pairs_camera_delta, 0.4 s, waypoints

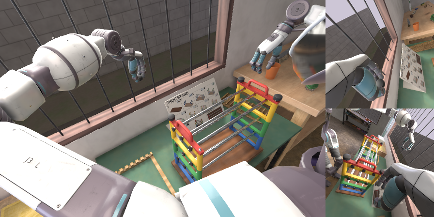R 507 -206 848, 14 73 67, -96 27 -10, 38, tips 21 29 153, 34 87 155, 9 88 154. L -118 -160 839, 13 73 67, -35 67 -66, 23, tips 21 -36 153, 34 -79 155, 9 -79 154. Base. Camera 918, -13 -73 -67

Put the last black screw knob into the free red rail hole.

R: position x=+2 y=+0 z=-1 rotation rx=+0.0 ry=-0.1 rz=+0.1 grip=-1 thumb thumb_x=-1 thumb_y=-1 thumb_z=+0 index index_x=+0 index_y=+0 index_z=+0 middle middle_x=+0 middle_y=+0 middle_z=-1 | L: position x=+2 y=+0 z=-2 rotation rx=+0.1 ry=-0.1 rz=+0.1 grip=-14 thumb thumb_x=+1 thumb_y=-12 thumb_z=-3 index index_x=-1 index_y=+6 index_z=-2 middle middle_x=+0 middle_y=+5 middle_z=-2 | base forward=-37 left=-32 turn_left=+1.6
